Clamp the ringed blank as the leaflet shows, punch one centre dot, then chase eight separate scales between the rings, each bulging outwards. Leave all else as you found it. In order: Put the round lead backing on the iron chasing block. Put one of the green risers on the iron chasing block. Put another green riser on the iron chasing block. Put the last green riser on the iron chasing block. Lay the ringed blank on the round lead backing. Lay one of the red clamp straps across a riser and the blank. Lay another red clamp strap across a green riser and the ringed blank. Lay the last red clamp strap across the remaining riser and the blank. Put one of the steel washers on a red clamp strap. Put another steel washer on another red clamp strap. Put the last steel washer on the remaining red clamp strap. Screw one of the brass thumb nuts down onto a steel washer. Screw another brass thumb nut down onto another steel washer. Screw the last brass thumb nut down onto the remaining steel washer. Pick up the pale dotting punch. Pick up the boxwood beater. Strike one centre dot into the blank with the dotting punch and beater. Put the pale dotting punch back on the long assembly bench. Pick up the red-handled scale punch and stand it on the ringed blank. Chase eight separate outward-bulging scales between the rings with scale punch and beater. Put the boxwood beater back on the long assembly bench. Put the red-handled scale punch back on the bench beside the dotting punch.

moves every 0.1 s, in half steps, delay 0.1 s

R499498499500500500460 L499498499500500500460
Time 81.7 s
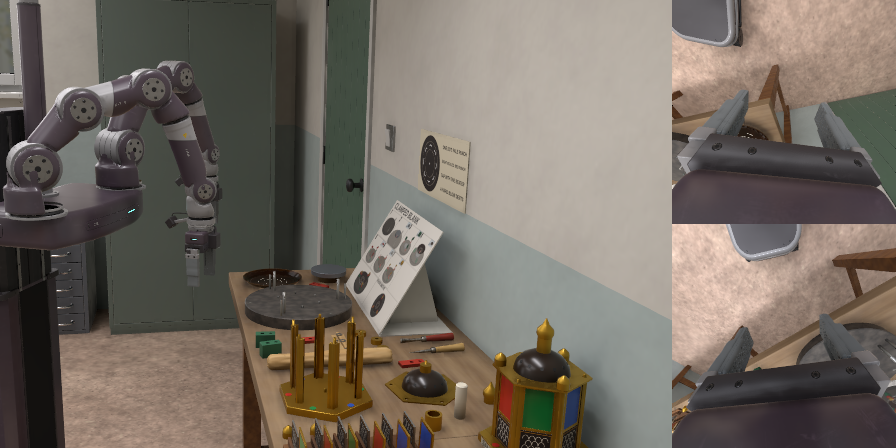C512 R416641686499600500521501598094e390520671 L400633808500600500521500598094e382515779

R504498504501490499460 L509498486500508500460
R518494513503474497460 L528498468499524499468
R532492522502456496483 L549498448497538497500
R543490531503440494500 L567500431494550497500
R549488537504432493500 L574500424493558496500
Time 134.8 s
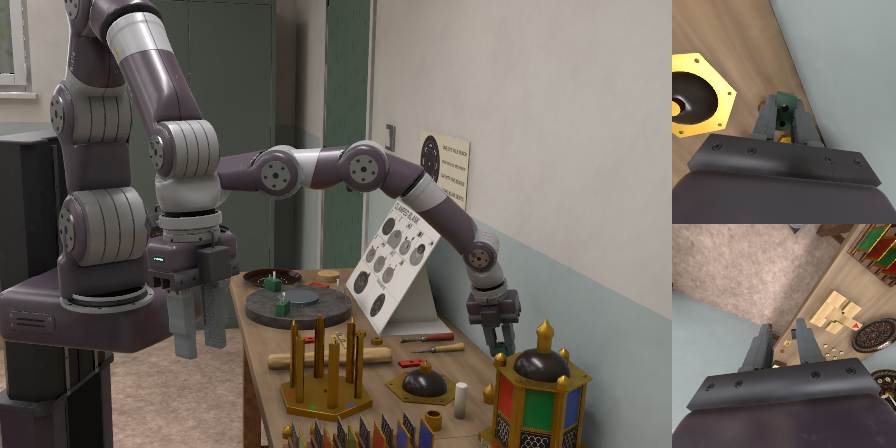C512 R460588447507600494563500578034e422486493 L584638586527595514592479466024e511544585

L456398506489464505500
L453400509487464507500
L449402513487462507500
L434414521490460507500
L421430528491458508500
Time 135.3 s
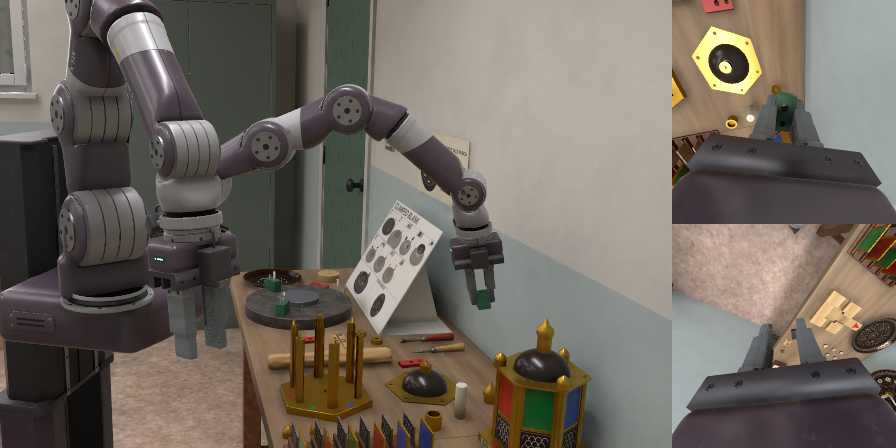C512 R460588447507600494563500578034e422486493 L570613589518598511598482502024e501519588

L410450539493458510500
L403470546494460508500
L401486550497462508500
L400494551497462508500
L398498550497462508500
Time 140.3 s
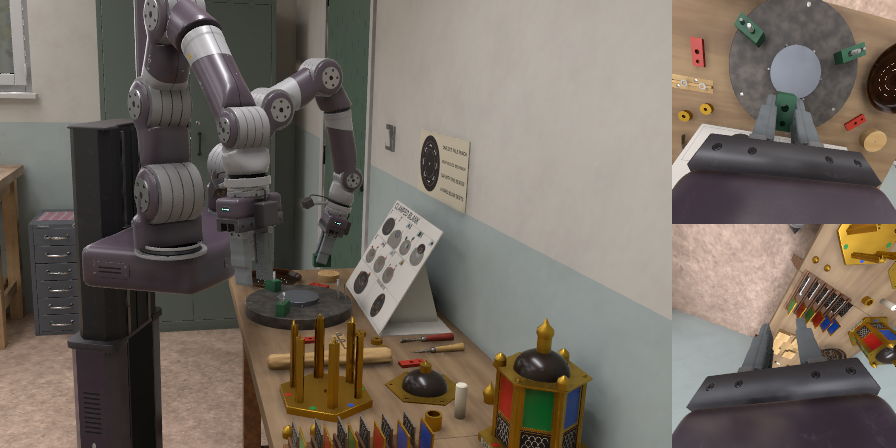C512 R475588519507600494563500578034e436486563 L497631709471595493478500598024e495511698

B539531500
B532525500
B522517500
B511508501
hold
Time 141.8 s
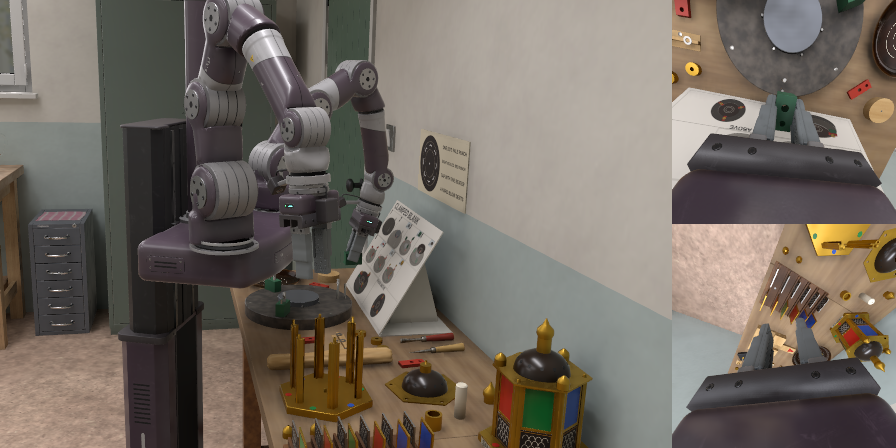C512 R491588527507600494563500578034e453486572 L510634716471595494478500598024e511513708

L458530488
L472526491
L487522495
L496518498
L499514499
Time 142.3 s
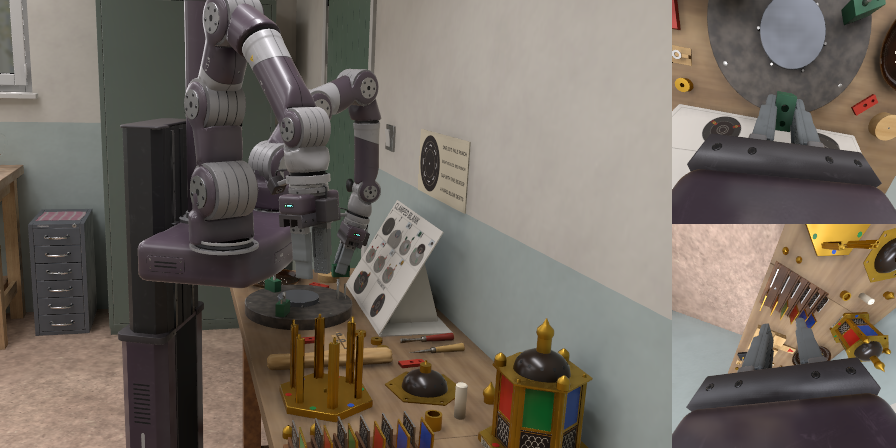C512 R491588527507600494563500578034e453486572 L504641714471595494478500598024e512518712

L499512499
L499512499
hold
L499500499
hold
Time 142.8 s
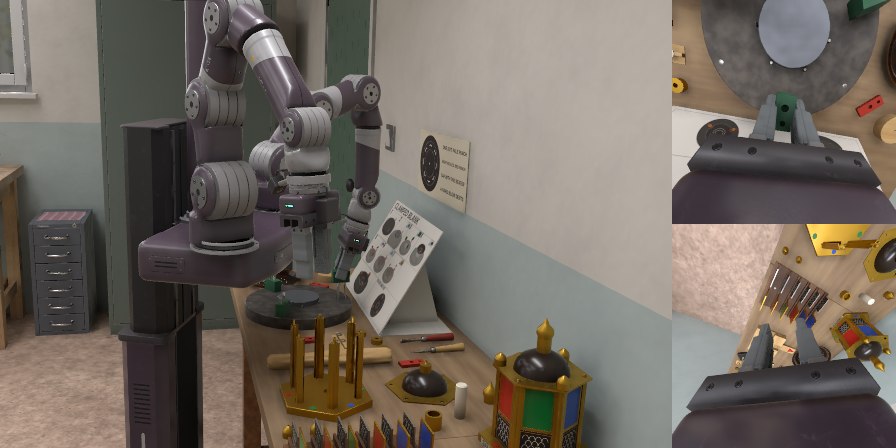C512 R491588527507600494563500578034e453486572 L504644714471595494478500598024e514520713

hold
R512508522500490500493 L499514499
R527518546501480499500e510492499 L499530499e506514503
R541526569501472499500e517492498 L499538499
R547534582501466499500 L499540499
R551536592503462497500 L499538499
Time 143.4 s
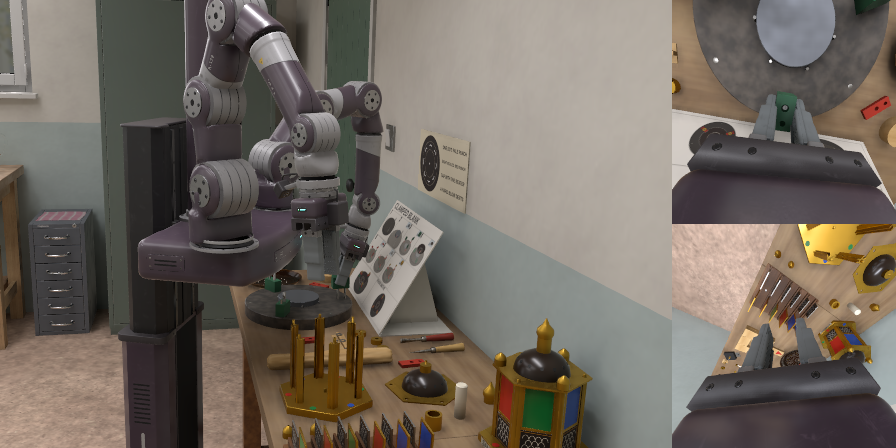C512 R498592538508600495550500587034e456485572 L504651714471595494478500598024e516528714

R551536595506462497500 L499530499500500500510
R551536595506462497500 L499516499
R553536593504462499500 L499500499
R551536595503462497500 L499474499
R548534595504462496500 L499446499499502499493
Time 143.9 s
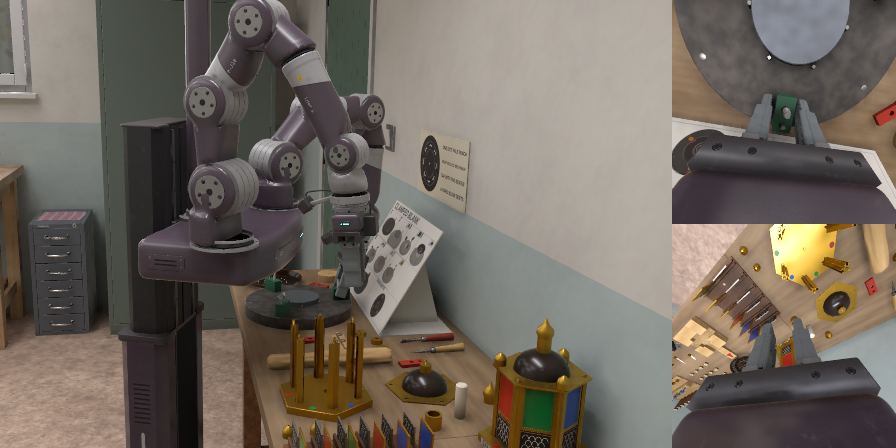C512 R512602563509600499518499598027e469489574 L504656714470595494478500598034e516531715

R544536599504460496500 L504420496497510497500
R535536601504460496500 L510406490493522496500
R526536603504462496500 L522416482486544494500
R514536605504462496500 L532434475480564491500
R506536608504460496500 L536450474478574491500
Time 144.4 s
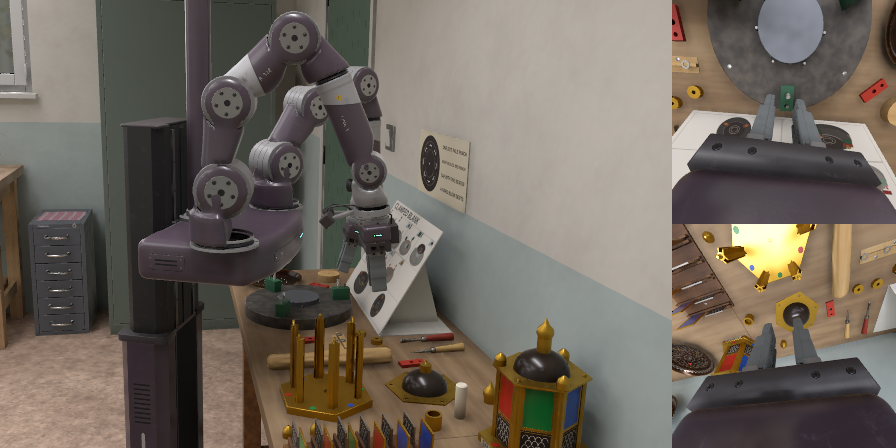C512 R522612589510599504482498598027e482495584 L508635712473596494502507600027e511511706

R499536609504460493500 L539456474478576491500
R496536609504462493500 L539458474478576491500
R493534609503462494500 L538458473478574488500
R491534607503462494500 L536460471478574488500
R491534607503462494500 L538458473481576488500
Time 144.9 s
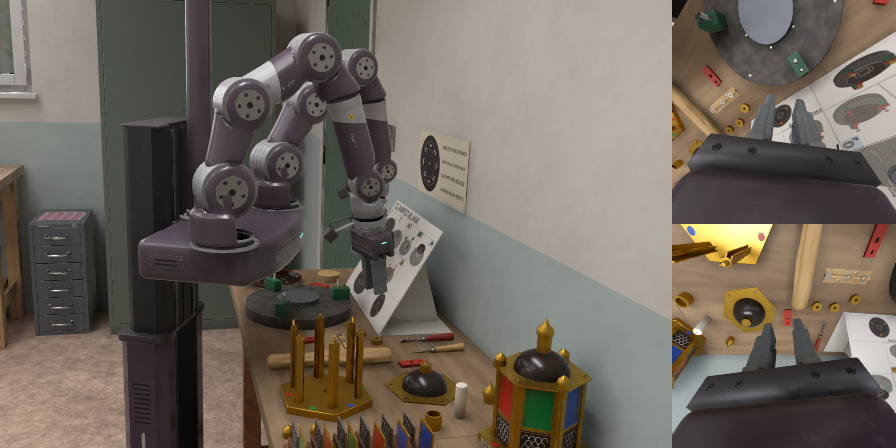C512 R522623618512599509449498586027e488504601 L518624705478597492566521572027e509503697

R493532606503462494500 L538458473481576488500
R493528600503466494500 L538458473482574487500
R494524580503472497500 L538458473482574487500
R496516556503480497500 L538458473482576487500
R496506528503490497500 L536458471483574485500
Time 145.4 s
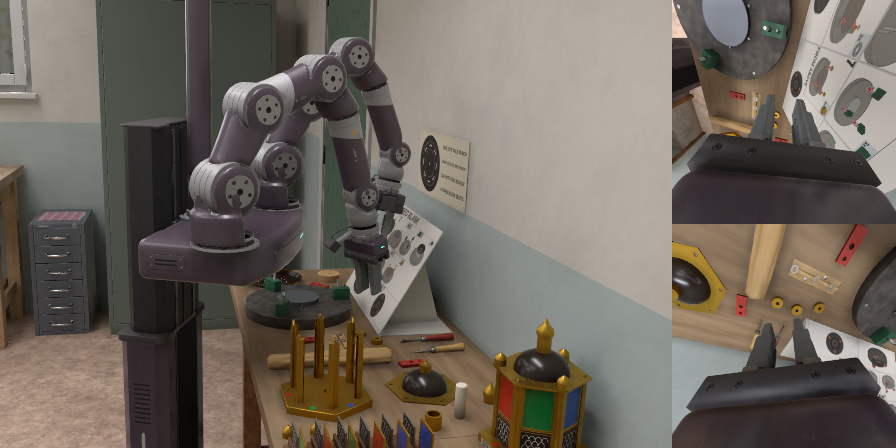C512 R521631641512598513427500569027e490511613 L528614699482598490597519514027e507498691

L538458473483574485500
L533460474485572487500
L530464477486566488500
L525472482490550490500
L516480488493534493500
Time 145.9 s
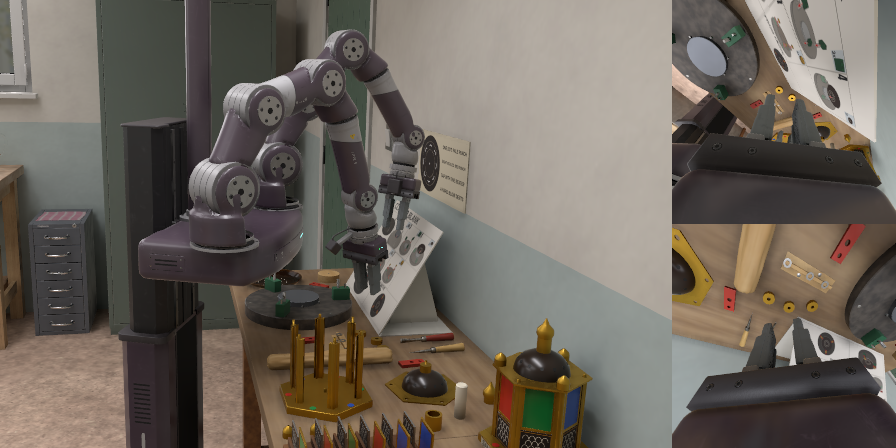C512 R520632644513598515425500566027e489513615 L539603692486598486583504444027e504494685

L506488492494518497500
hold
hold
hold
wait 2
R499500496 L497498497
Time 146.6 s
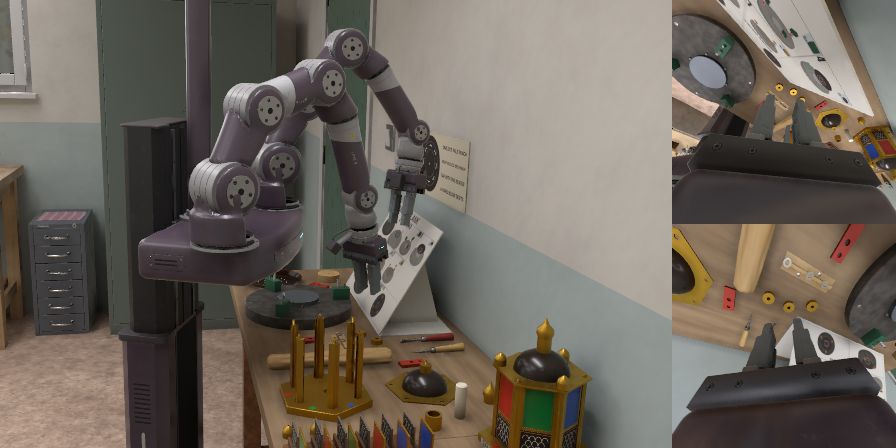C512 R521632644513598515425500566027e489513615 L540602691487598485576500435027e504494685

hold
hold
R497498497
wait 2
B497503503
B492510508
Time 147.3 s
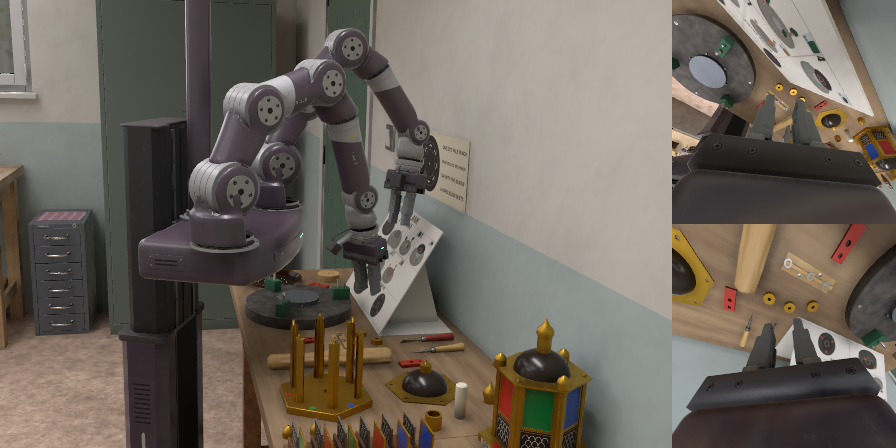C512 R521632644513598515424500566027e489513615 L540602691487598485576500435027e503494686

B485518514
B478526520
B472532525
B467537529
B462542534
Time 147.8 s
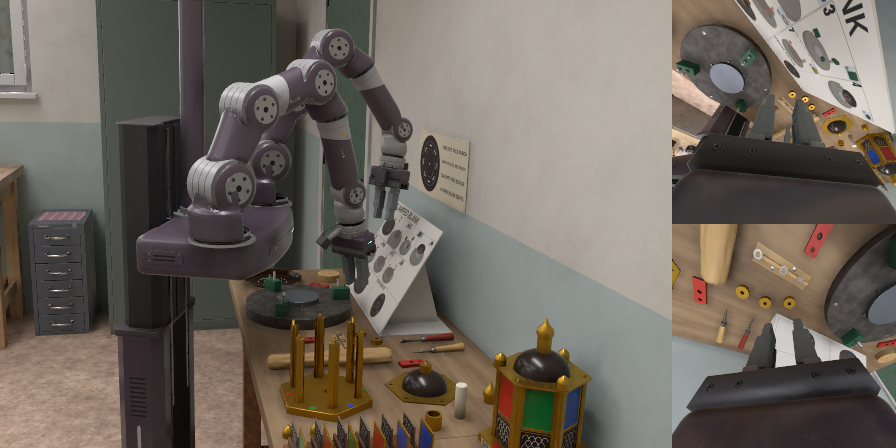C512 R511632664512598516420500560027e480513635 L527601711488598484580500440027e488494707

B458547538
B457549539
B455550540
B454550541
L497498494501500499500 B455550541
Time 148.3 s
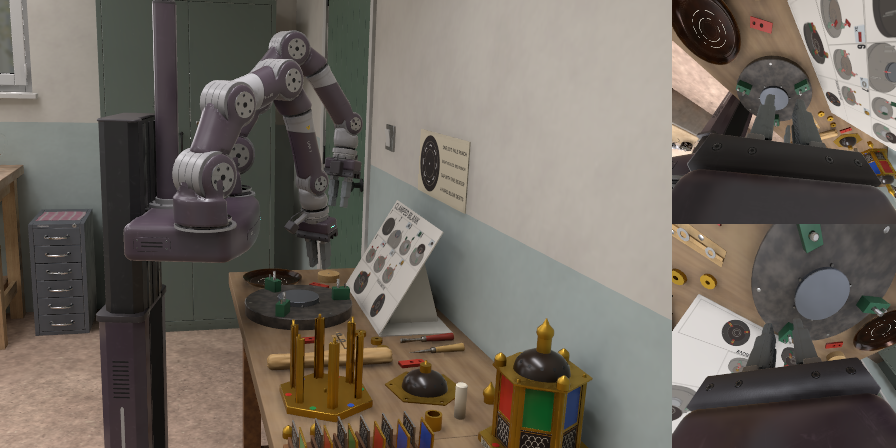C512 R486632703509598517412500548027e459513671 L495602752490598482588500453027e457494742

B457548539
B459546537
B462543534
B468537529
B473530524
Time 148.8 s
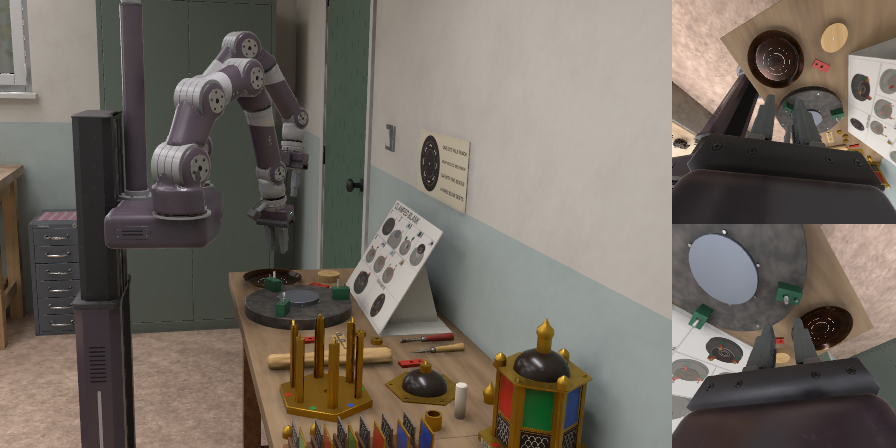C512 R456632736507598518407500535027e436513699 L458602786494598481594499465027e424494770

B479524520
B485518514
B492510508
hold
hold
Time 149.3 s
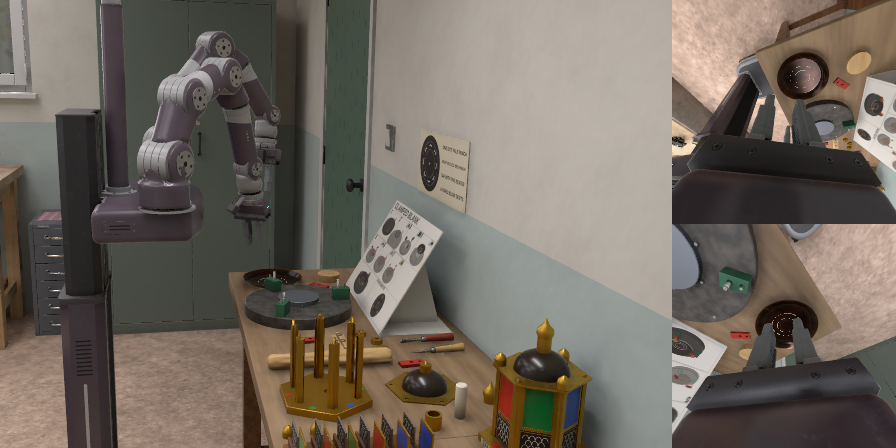C512 R443632747506598519405500530027e427513708 L443602798495598481596499471027e412494778

hold
hold
R496498501
hold
hold
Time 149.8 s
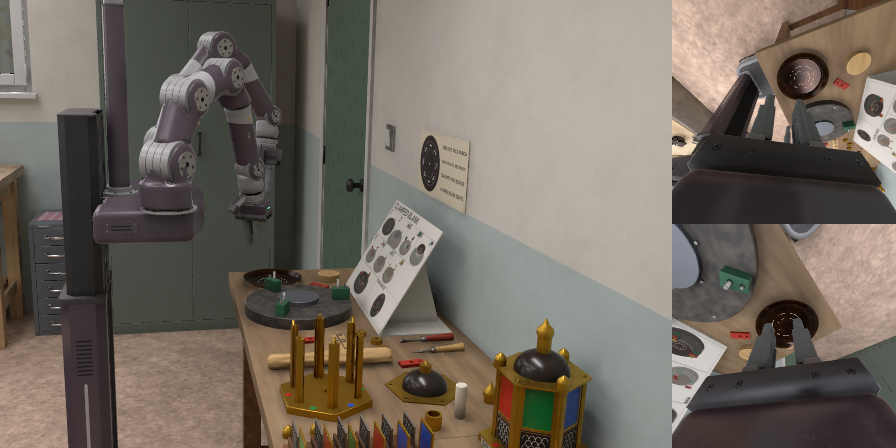C512 R444632747506598519405500530027e427513708 L444602798494598481596500471027e412494778

hold
hold
hold
R502516496 L508520500
R506532494 L521544502
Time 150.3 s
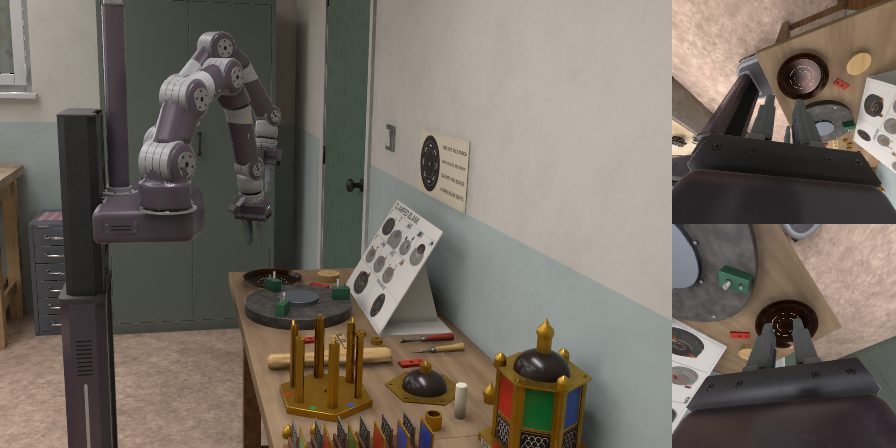C512 R444632747506598519405500530027e427514708 L444602798494598481596500471027e413495779

R509534495500502500500 L532566502
R506528494 L542578504
R502516496 L545586504
L544588503
L541584503500502497500
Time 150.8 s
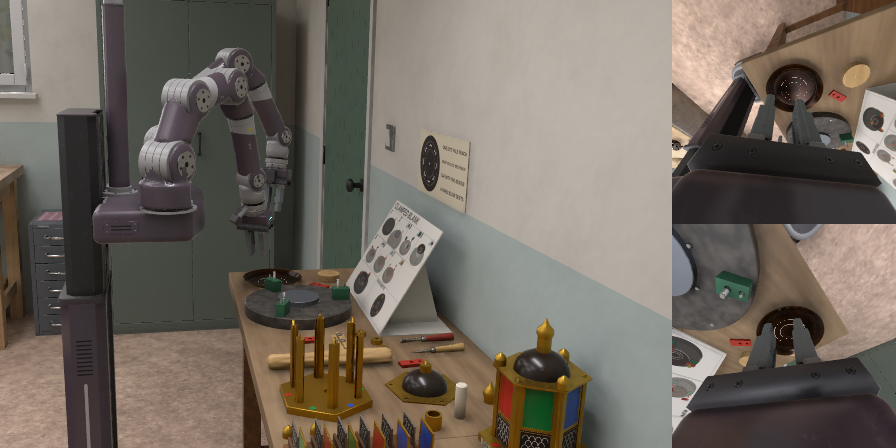C512 R446640746506598519405500531027e429519710 L454622799493598481596501471027e429510787

L538578502
L532562502
L523540501501500499500
L510518499
R499498496 L501504499
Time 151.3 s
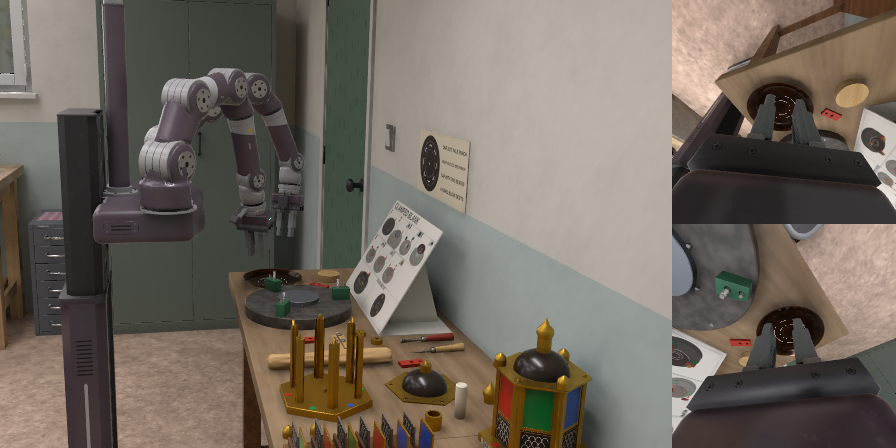C512 R446639746506598519405500531027e429519710 L463639800493598480595500469027e437523791

hold
hold
hold
hold
hold
L499496499
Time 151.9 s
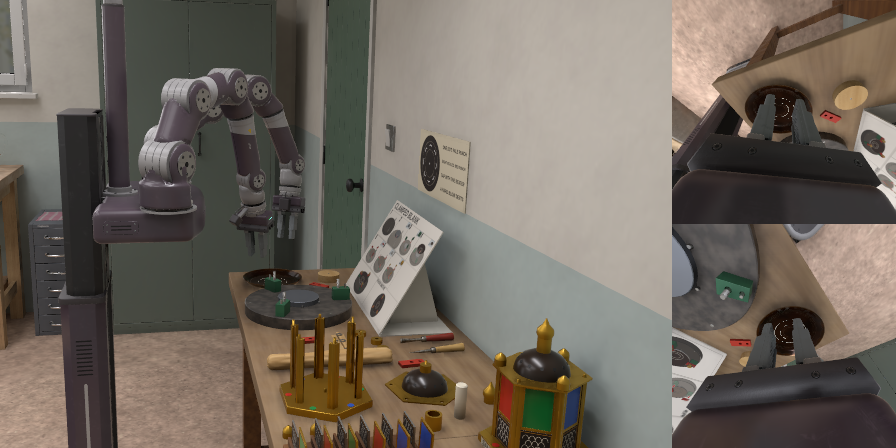C512 R446639746506598519405500531027e429519710 L463639800494598481595500470027e437523791

hold
hold
hold
R499522499 L500522497
R500550500 L502548496
R500576500 L502572493
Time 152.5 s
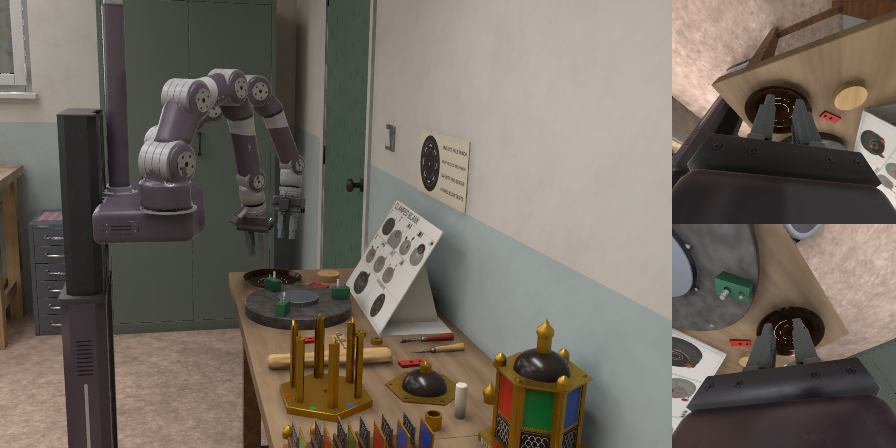C512 R446643746506598519405500531027e430524711 L463643800494598481595500470027e439528792

R501588499 L503584492
R500584497501500499500 L502578490
R499568499 L500564492
R499552501 L497548491
R500538503 L495534491
